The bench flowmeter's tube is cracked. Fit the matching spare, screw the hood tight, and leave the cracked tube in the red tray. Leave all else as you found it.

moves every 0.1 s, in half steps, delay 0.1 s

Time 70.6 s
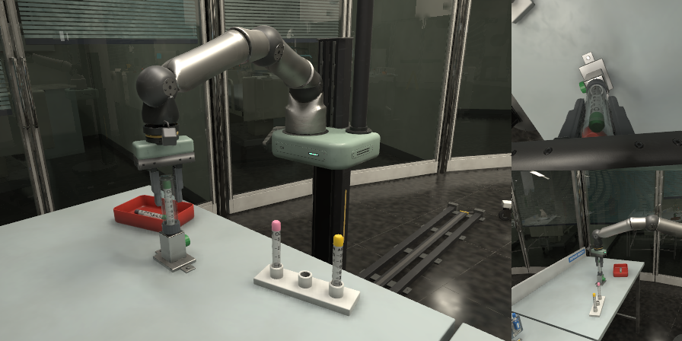C518 R451577429500600500407500462031e502500502

R500500500500606500500
R500500500500594500500
R500500500500574500500
R500500500500540500500
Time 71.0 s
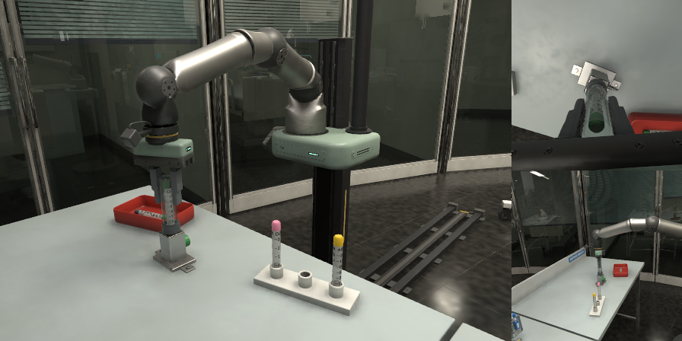C518 R451577429500600500408500539031e504502501

hold
hold
R500500500500500500511
hold
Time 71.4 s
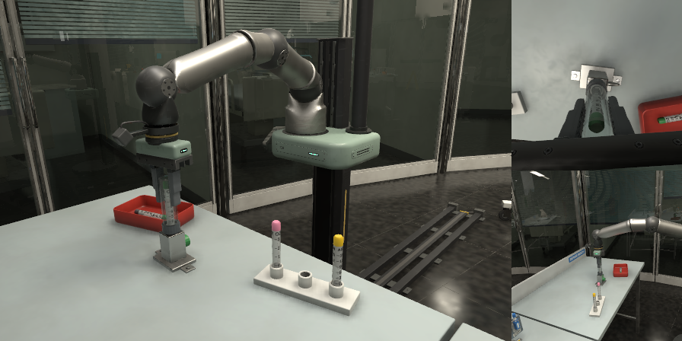C518 R451577429500600500416500554031e505502500

hold
hold
R500500500500492500500
R500500500500464500500
